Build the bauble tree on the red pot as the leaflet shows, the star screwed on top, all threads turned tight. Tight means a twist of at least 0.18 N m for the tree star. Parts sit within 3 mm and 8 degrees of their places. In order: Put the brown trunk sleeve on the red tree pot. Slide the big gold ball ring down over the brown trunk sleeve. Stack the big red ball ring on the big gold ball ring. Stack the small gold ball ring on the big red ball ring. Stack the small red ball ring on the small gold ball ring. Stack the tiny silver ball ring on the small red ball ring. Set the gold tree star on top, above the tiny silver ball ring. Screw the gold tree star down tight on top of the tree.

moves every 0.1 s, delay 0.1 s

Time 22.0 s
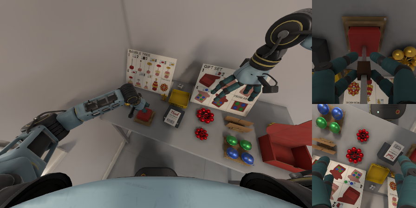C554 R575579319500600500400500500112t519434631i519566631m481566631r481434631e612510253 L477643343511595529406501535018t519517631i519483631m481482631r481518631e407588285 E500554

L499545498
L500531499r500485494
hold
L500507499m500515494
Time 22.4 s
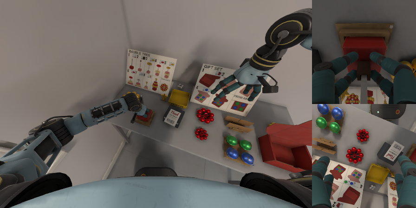C554 R575579319500600500400500500112t519434631i519566631m481566631r481434631e612510253 L477654343512595529406501535018t519517631i519483631m481482631r481518631e408592283 E500554

hold
hold
hold
Lt500513500i500488500m500502496r500497497
L499500499t500519499i500485500m500496497r500503497
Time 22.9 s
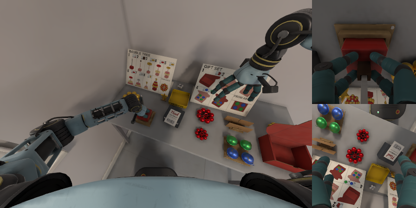C554 R575579319500600500400500500112t519434631i519566631m481566631r481434631e612510253 L477655343512595529406500535021t519519631i519481631m481482631r481519631e409592283 E500554

Lt500520499m500494497r500505497
Lt500515499i500491500m500492499r500506499
Lt500503500i500494500m500491501r500509501
Lt500496501i500495500m500491503r500509503
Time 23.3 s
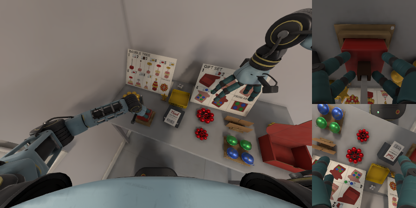C554 R575579319500600500400500500112t519434631i519566631m481566631r481434631e612510253 L477655343512595529406501535055t519539630i519468631m481475629r481525629e408592283 E500554

L500499499t500493501i500498500
Li500501500
L500497499r500502500
L499494498t500498500m500499500
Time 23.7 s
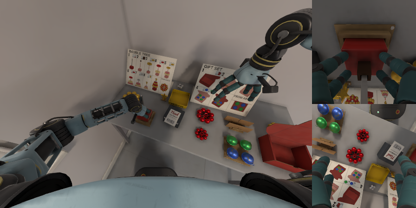C554 R575579319500600500400500500112t519434631i519566631m481566631r481434631e612510253 L477655343512595529406501535049t519532631i519467631m481468631r481531631e408592283 E500554

L498488497t500499500r500501500
L498481496
L498470494
L498458493
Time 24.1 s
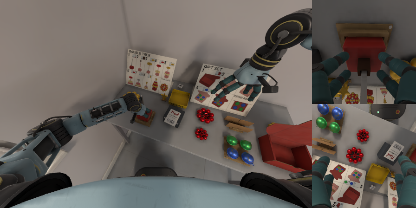C554 R575579319500600500400500500112t519434631i519566631m481566631r481434631e612510253 L477650342512595529406501535048t519532631i519467631m481468631r481532631e407591283 E500554

L497447494
L497441496t500501500
L498439497e495478513
L499438498
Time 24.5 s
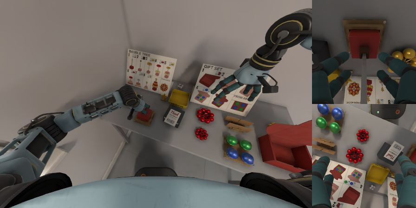C554 R575579319500600500400500500112t519434631i519566631m481566631r481434631e612510253 L476634341512595530406501535048t519532631i519467631m481468631r481532631e404585285 E500554

L499438499
L500437499
L501439503
L503442510501500500500
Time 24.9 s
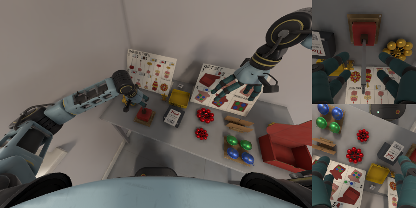C554 R575578319500600500400500500112t519434631i519566631m481566631r481434631e612510253 L476614341512595530406501535049t519532631i519467631m481468631r481532631e403578289 E500554

L505449524502500500500
L508460540504500499500
L508476553505500498500
L506496561507500497500
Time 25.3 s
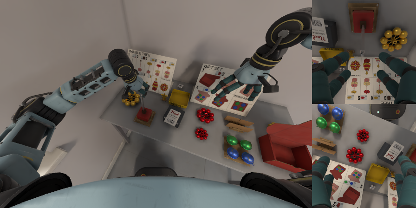C554 R575578319500600500400500500112t519434631i519566631m481566631r481434631e611510253 L478601351512594532406500535049t519532631i519467631m481468631r481532631e409573295 E500554

L500518563509500497500
L493539560511500496500
L484556554513500496500
L476567546514500495500
